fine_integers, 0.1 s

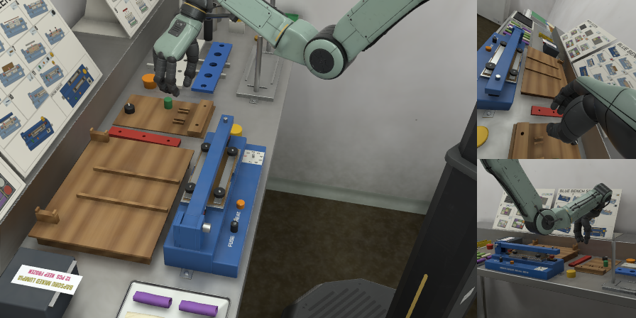R 556 295 144, -1 0 -100, -17 99 0, 30, tips 19 32 148, 31 81 150, 8 81 150, -13 49 80. Base. Camera -379 912 855, 57 -50 -65, -63 -77 4
55632,29516,14417,2712,-31227,-67,2990,1926,3166,14832,3056,8053,14980,829,8080,14968,-1336,4869,8014,0,0,0

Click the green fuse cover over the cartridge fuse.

60103,28442,12567,2750,-31331,-37,3002,1918,3164,14828,3054,8058,14978,829,8073,14971,-1335,4869,8024,-3,-1,0
